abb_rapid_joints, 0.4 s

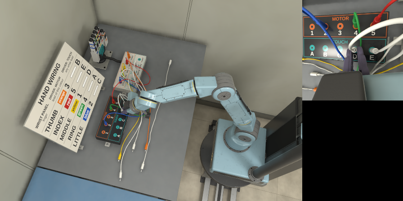R joints 8 28 25 86 -30 34 5, 706 101 60, 63 13 -77, 20 -98 -1, 10. Torso joints 237. Base. Camera 468 594 1296, 9 -43 -90, -97 -23 1
MoveAbsJ [8.3,28.3,24.9,85.5,-30.0,34.2,4.7], vmax, fine, tool0;
g_MoveTo 10.3;
Set_torso [236.8];
Set_base [0.0,0.0,0.0];

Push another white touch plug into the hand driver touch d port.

MoveAbsJ [8.3,28.3,25.0,85.4,-30.0,34.4,4.6], vmax, fine, tool0;
g_MoveTo 25.3;
